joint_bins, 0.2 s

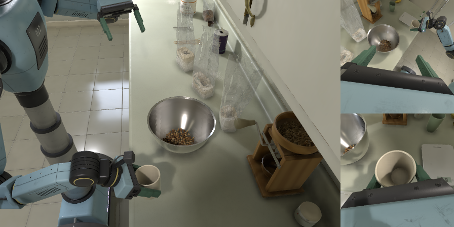R joints -12 27 21 122 -140 65 -21, 427 -398 138, 77 9 -63, 25 -96 16, 73. L joints 60 31 -37 131 -105 87 17, 380 30 397, 32 -70 -65, -91 -42 1, 110. Torso joints 460. Camera 429 -774 803, 9 70 -71, 99 -12 1

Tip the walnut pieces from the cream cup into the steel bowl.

123 111 133 116 120 117 140 136 128 128 128 128 128 128 128 255 128
